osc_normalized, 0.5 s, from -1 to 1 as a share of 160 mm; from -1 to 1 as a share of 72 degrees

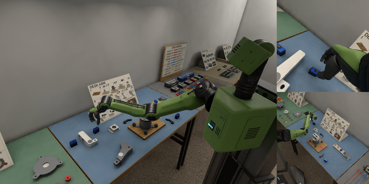R 622 -502 95, -1 -1 -100, 59 -80 1, 38, tips 15 20 124, 23 73 126, 6 73 125, -10 40 66. Base. Camera 600 458 826, -24 -85 -46, -97 24 6

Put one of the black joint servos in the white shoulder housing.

[-0.001, -0.003, -0.291, 0.007, -0.008, 0.017, 0.20, 0.000, 0.000, 0.000, 0.000, 0.000, 0.000, 0.000, 0.000, 0.000, 0.000, 0.000, 0.000, 0.000, 0.000, 0.000]
